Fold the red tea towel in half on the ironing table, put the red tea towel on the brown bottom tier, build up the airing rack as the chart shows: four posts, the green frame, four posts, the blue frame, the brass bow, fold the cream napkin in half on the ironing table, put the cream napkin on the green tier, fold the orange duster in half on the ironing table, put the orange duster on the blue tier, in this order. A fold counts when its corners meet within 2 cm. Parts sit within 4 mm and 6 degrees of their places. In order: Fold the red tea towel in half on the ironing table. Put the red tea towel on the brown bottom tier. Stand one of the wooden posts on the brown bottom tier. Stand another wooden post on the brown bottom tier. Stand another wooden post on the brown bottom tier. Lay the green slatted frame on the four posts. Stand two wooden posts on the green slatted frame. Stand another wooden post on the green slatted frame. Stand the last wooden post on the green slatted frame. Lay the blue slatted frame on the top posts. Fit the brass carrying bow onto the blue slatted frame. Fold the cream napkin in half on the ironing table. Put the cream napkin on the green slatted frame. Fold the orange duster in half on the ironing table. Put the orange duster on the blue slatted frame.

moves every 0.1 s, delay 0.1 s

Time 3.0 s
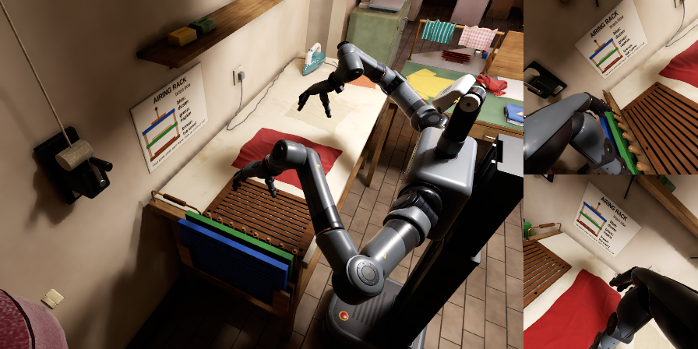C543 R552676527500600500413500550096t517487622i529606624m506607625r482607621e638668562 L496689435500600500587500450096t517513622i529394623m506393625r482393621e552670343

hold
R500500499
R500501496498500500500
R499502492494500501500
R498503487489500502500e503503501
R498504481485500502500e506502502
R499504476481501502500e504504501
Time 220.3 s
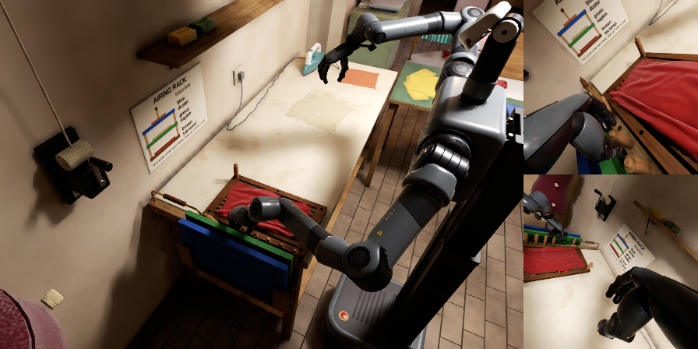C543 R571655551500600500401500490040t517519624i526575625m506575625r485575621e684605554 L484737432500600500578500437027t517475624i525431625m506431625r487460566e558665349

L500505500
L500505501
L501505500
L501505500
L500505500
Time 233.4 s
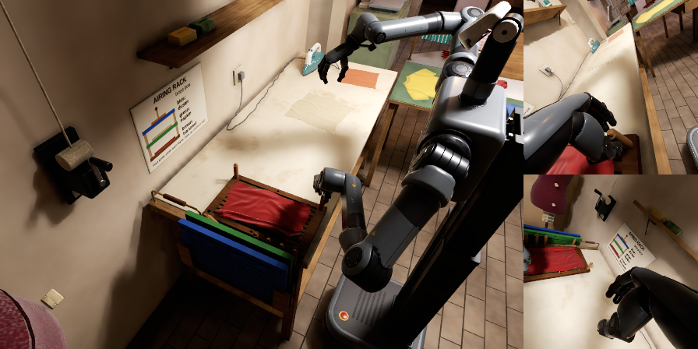C543 R571655551500600500401500490040t517519624i526575625m506575625r485575621e684605554 L560731466502600501501501400028t517475623i525431625m506431625r487460567e560672352

L491476495500496500500
L484483492500492500500
L478492487500490500500
L474497484499488500500
L473499483499488501500
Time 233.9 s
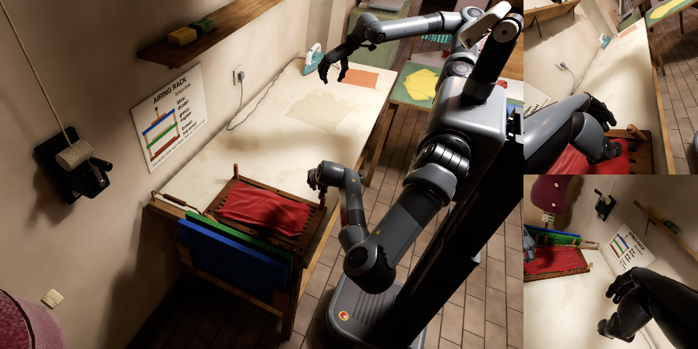C543 R571655551500600500401500490040t517519624i526575625m506575625r485575621e684605554 L550721460502600501516501401028t517475623i525431625m506431625r487460567e559664346

L472499483500490501500
L472499483500491501500
L472499483499491501500
L472499483499491501500
L472500482500490500500
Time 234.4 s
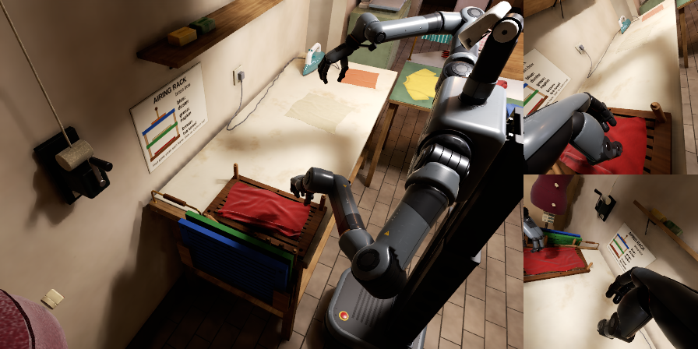C543 R571655551500600500401500490040t517519624i526575625m506575625r485575621e684605554 L536721452500600501532500405028t517475623i525431625m506431625r487460567e561659342

L473500482500490500500
L472500482500490501500
L473500483500491501500
L473500482499490501500
L473500482499490500500
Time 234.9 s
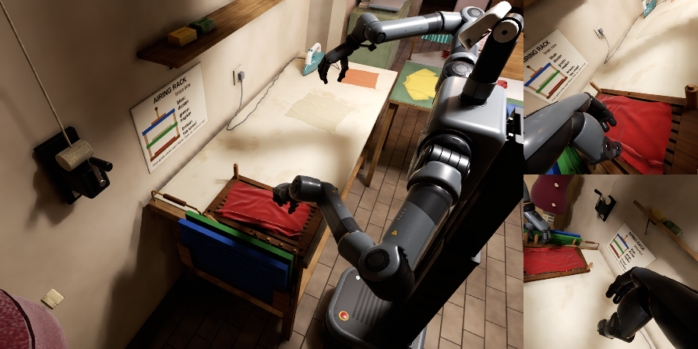C543 R571655551500600500401500490040t517519624i526575625m506575625r485575621e684605554 L519721442500600500551501414028t517475623i525431625m506431625r487460567e562653338

L472501482500491500500
L473502482500492501500
L473502482500491501500
L474503481500491500500
L474505482500491500500
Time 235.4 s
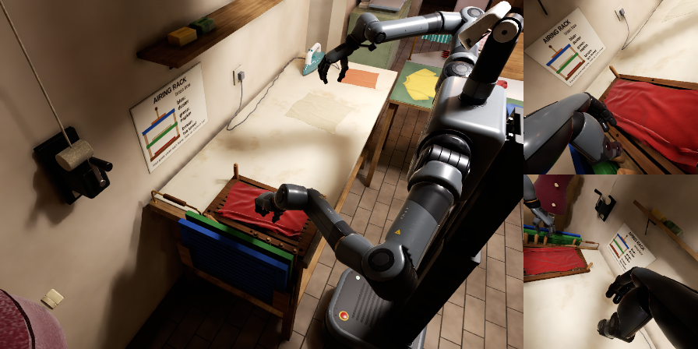C543 R571655551500600500401500490040t517519624i526575625m506575625r485575621e684605554 L504722432500600500565500424028t517475623i525431625m506431625r487460567e563651337

L475507483500489500500
L479509486500487500500
L488514491500491501500
L496518497500495501500
L499517499
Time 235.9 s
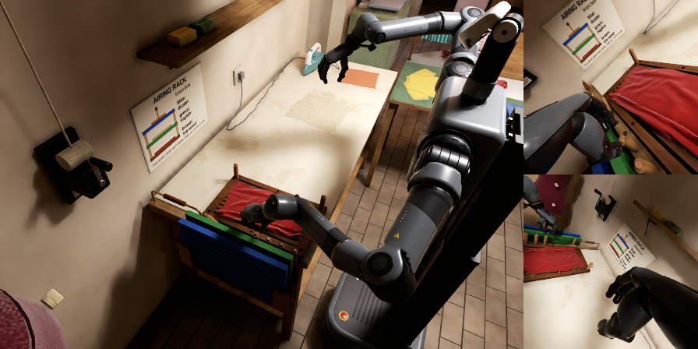C543 R571655551500600500401500490040t517519624i526575625m506575625r485575621e684605554 L495728426500600501577501436028t517475623i525431625m506431625r487460567e564655338

L500512500
L501507500
hold
hold
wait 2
L500501500
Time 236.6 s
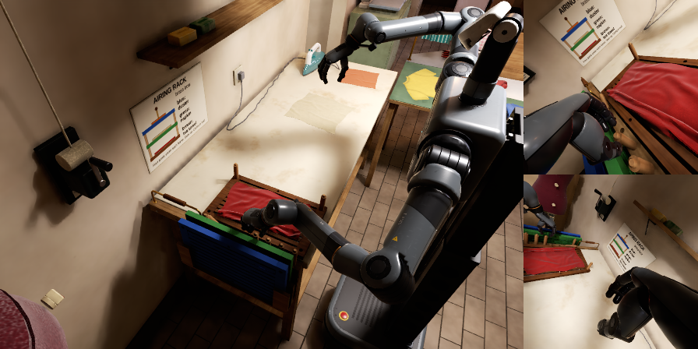C543 R571655551500600500401500490040t517519624i526575625m506575625r485575621e684605554 L495732426499600501577501437028t517475623i525431625m506431625r487460567e565660339

L499503500
L500505500
L500505500
L500505500
L500505501
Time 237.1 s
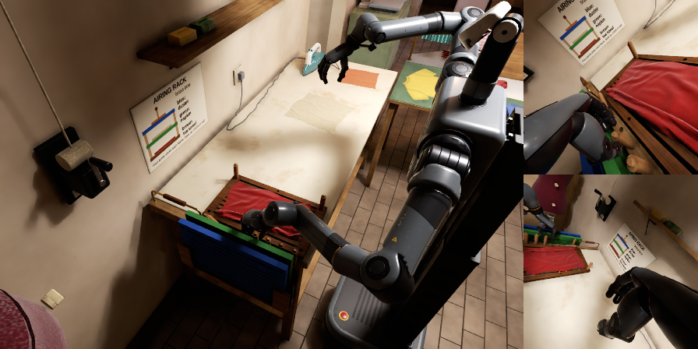C543 R571655551500600500401500490040t517519624i526575625m506575625r485575621e684605554 L495735426499600501577501437028t517475623i525431625m506431625r487460567e565661340

L500505500499500499500
L500505500
L500505500
L500506500
L500505500
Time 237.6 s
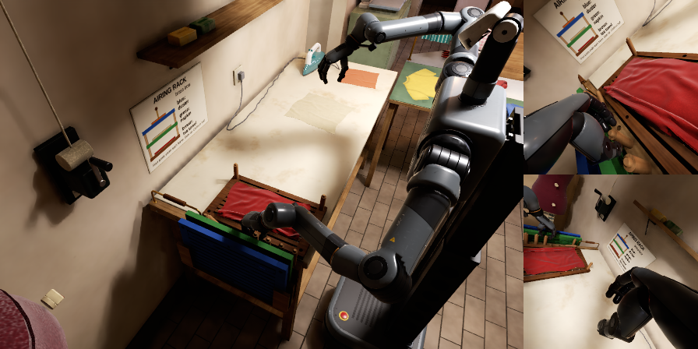C543 R571655551500600500401500490040t517519624i526575625m506575625r485575621e684605554 L495738426500600500577500437028t517475623i525431625m506431625r487460567e565663341

L500505500
L500505500
L500505500
L500504500
L500503500
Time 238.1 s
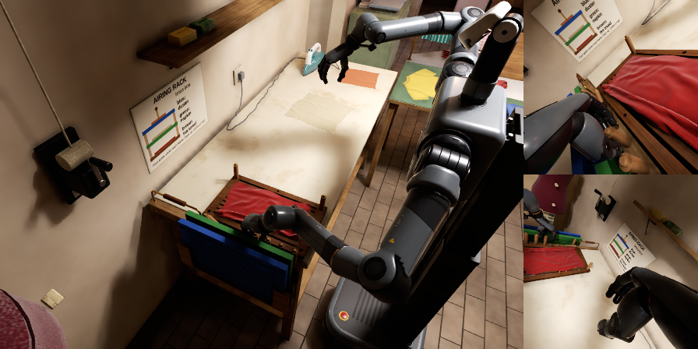C543 R571655551500600500401500490040t517519624i526575625m506575625r485575621e684605554 L495740426500600500577500437028t517475623i525431625m506431625r487460567e565664342

L500502500
L500502500
hold
hold
hold
Lt500495500i500505500m500506500
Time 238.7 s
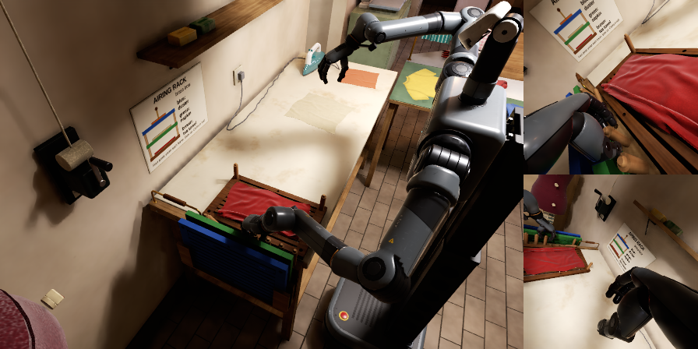C543 R571655551500600500401500490040t517519624i526575625m506575625r485575621e684605554 L495741426500600500577500437028t517475623i525431625m506431625r487460567e565665342

hold
Lm500506500
Lt500496500i500505500m500506500
Lt500496500i500505500m500506500
Lt500496500i500505500m500506500
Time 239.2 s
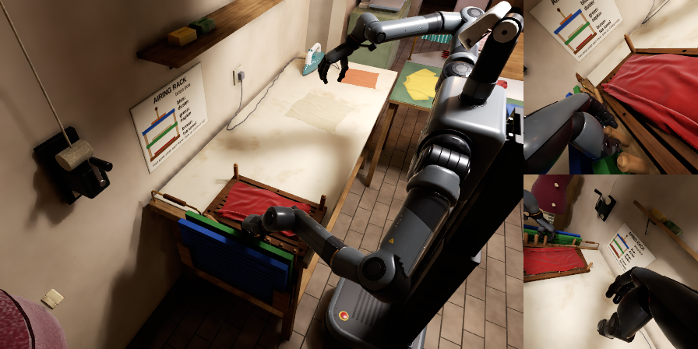C543 R571655551500600500401500490040t517519624i526575625m506575625r485575621e684605554 L495741426500600500577500437014t517470624i525438625m506440625r487460567e565665342

Lt500499500i500501500m500502499
Lt501489497i500505498m500505497r500500499
Lt502478492i499509496m500510494r500500497
Lt503471488i499513495m500514493
Lr500500497
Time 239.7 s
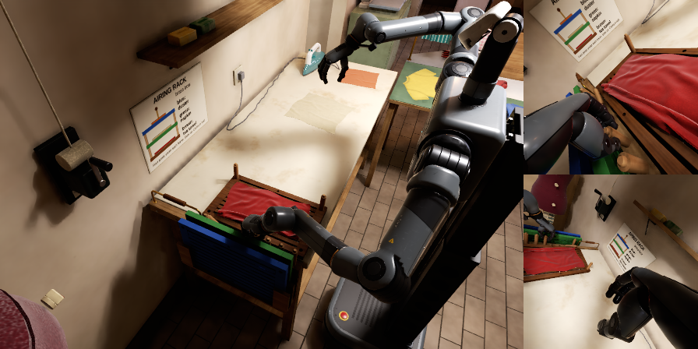C543 R571655551500600500401500490040t517519624i526575625m506575625r485575621e684605554 L495741426500600500577500437011t517467623i525440624m506441624r487460564e565665342

Li499514495r500500497
Lm500514493r500500497
Lr500500497
hold
Lr500500497
hold
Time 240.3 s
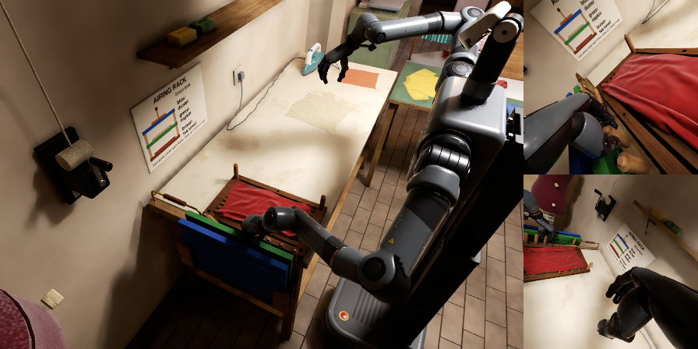C543 R571655551500600500401500490040t517519624i526575625m506575625r485575621e684605554 L495741426500600500577500437010t517467623i525439624m506441625r487459560e565665342

hold
L501498500r500499498
L501496500
L500495500
L500495500r500498499
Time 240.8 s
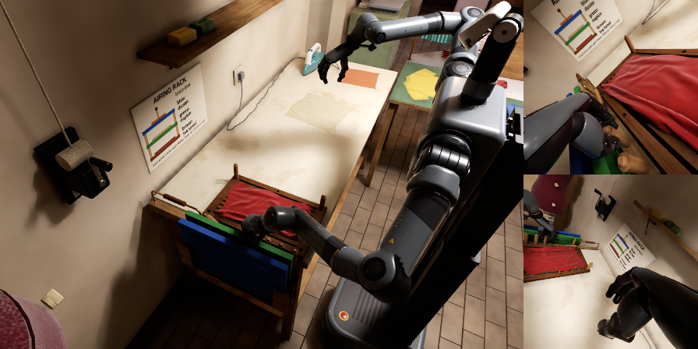C543 R571655551500600500401500490040t517519624i526575625m506575625r485575621e684605554 L495740426500600500577500437010t517467623i525439624m506441625r487459557e565664342

L500494500
L500494500e498494498
L500495500e498494498
L500495500e498495499
L500496500
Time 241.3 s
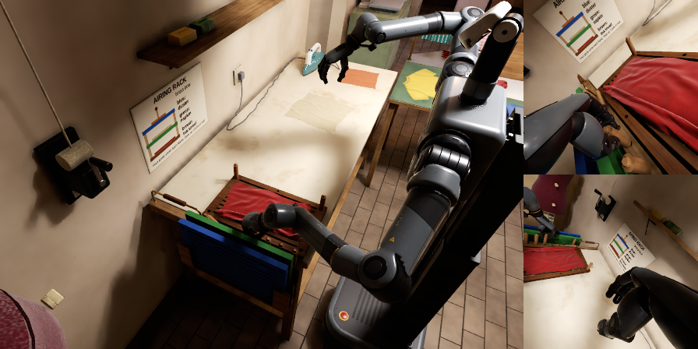C543 R571655551500600500401500490040t517519624i526575625m506575625r485575621e684604554 L495737426500600500577500437010t517467623i525439624m506441625r486457556e564662341

hold
hold
hold
L501492502
L502483504
L503476505
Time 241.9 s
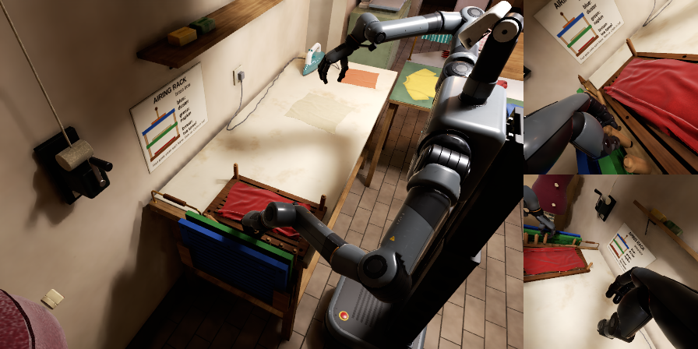C543 R571655551500600500401500490040t517519624i526575625m506575625r485575621e684604554 L495735426500600500577500437010t517467623i525439624m506441625r486457556e564661341

L505473507500501500500
L508477508500505500500
L510485507500510500500
L512491506500514499500
L514494504500515499500
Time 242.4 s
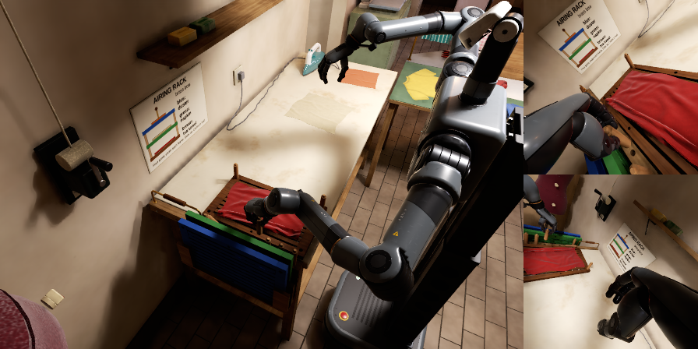C543 R571655551500600500401500490040t517519624i526575625m506575625r485575621e684604554 L498723430500600500572500431010t517467623i525439624m506441625r486457556e562654338

L516495503500515500500
L518496501500515500500
L518496499500515500500
L518497498501515499500
L518499495501515499500
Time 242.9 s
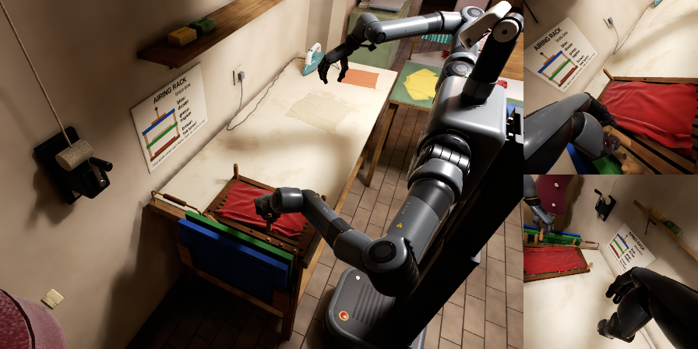C543 R571655551500600500401500490040t517519624i526575625m506575625r485575621e684604554 L507721431499600499549500413010t517467623i525439624m506441625r486457556e561643336

L518500493500515499500
L521500490500515500500
L524500488500515500500
L527501487500515499500
L528501486500515499500
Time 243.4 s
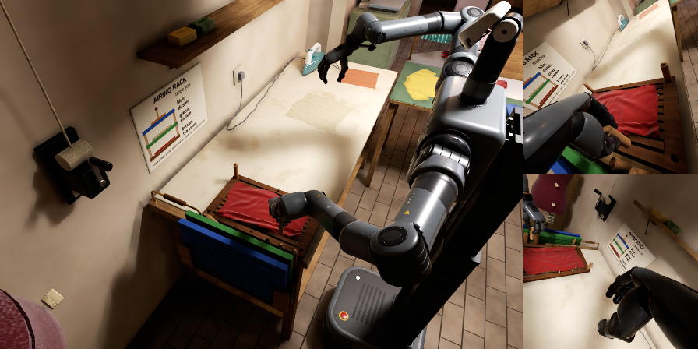C543 R571655551500600500401500490040t517519624i526575625m506575625r485575621e684604554 L520721425500600500520500402010t517467623i525439624m506441625r486457556e563627334

L527502486499515499500
L525502488499515500500
L520503490500515500500
L516504492500515499500
L509507495500512499500
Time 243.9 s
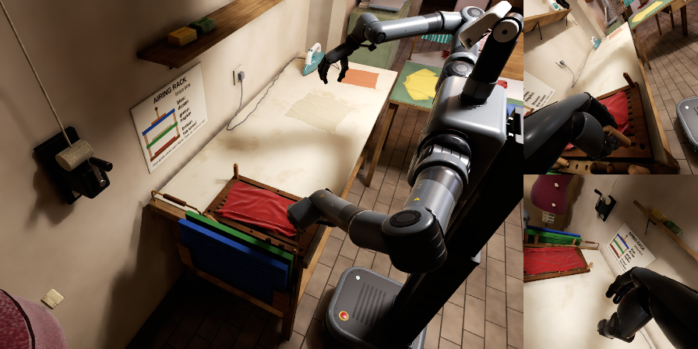C543 R571655551500600500401500490040t517519624i526575625m506575625r485575621e684604554 L532722419499600500494500400010t517467623i525439624m506441625r486457556e564620334

L504510498500509499500
L501511499
L500510500
L501507500
hold
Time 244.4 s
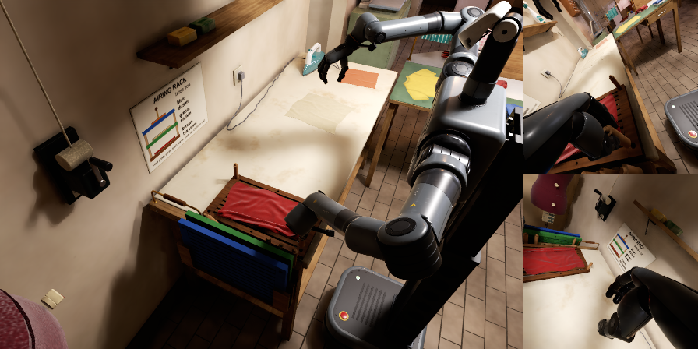C543 R571655551500600500401500490040t517519624i526575625m506575625r485575621e684604554 L535727418501600500481500402010t517466623i525439624m506441625r486457556e563625334

hold
hold
L499501500
L499503500
L500505500501500499500
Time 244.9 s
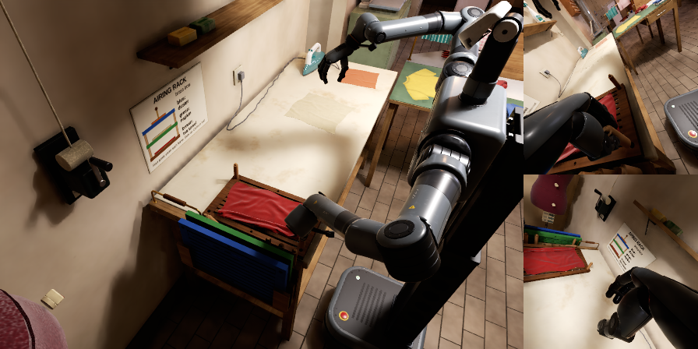C543 R571655551500600500401500490040t517519624i526575625m506575625r485575621e684604554 L535728418500600500481500402010t517466623i525439624m506441625r486457556e563627334

L500507501
L500506501t503475490i499516494
L499505500501500500500
L499504500
L500503501
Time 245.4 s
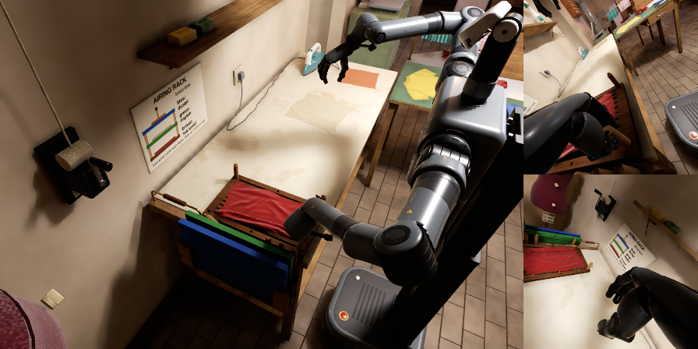C543 R571655551500600500401500490040t517519624i526575625m506575625r485575621e684604554 L535732418502600502481502402010t517467623i525439624m506441625r486457556e563630334

L501501500500500499500
hold
hold
hold
L499500500
L499501500
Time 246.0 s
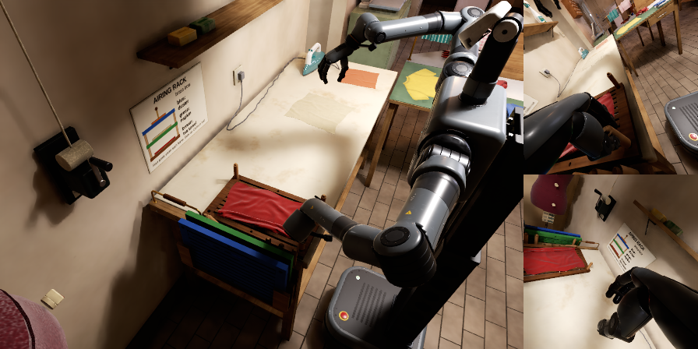C543 R571655551500600500401500490040t517519624i526575625m506575625r485575621e684604554 L535732418502600502481502402010t517467623i525439624m506441625r486457556e563631334

L500502500
L500502500
L500502500
L501502500
L501502500
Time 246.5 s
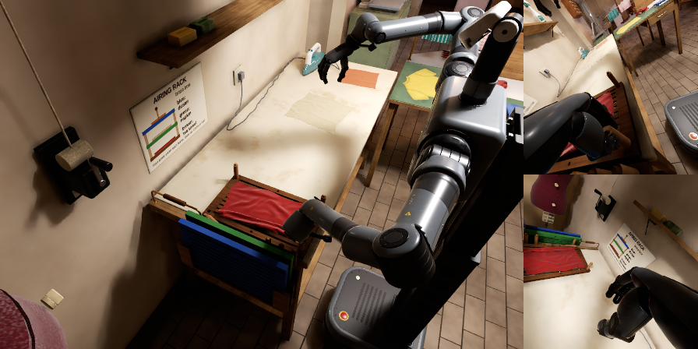C543 R571655551500600500401500490040t517519624i526575625m506575625r485575621e684604554 L535733418502600502481502402010t517467623i525439624m506441625r486457556e563632334

L500502500
L500502500
L500502500
L500502500
hold
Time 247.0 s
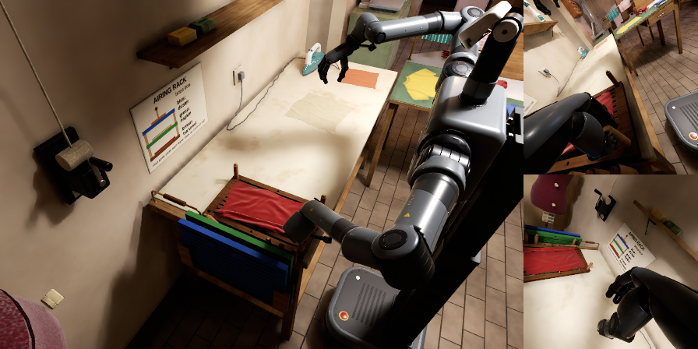C543 R571655551500600500401500490040t517519624i526575625m506575625r485575621e684604554 L535734418502600502481502402010t517467623i525439624m506441625r486457556e563633334

L500502500
hold
L501502500
L501502500
L500502500
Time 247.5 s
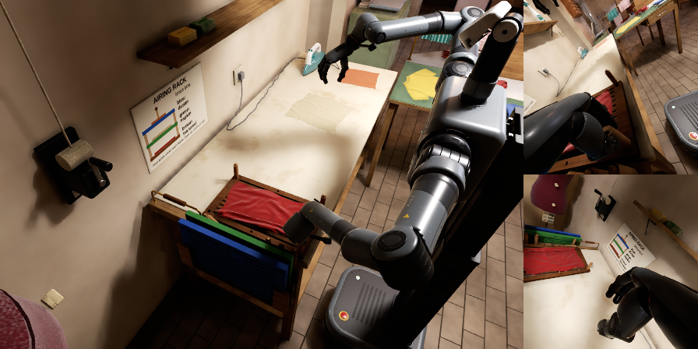C543 R571655551500600500401500490040t517519624i526575625m506575625r485575621e684604554 L535735418502600502481502402010t517467623i525439624m506441625r486457556e563634334

L500502500
L500502500
L500502500
hold
L500500500
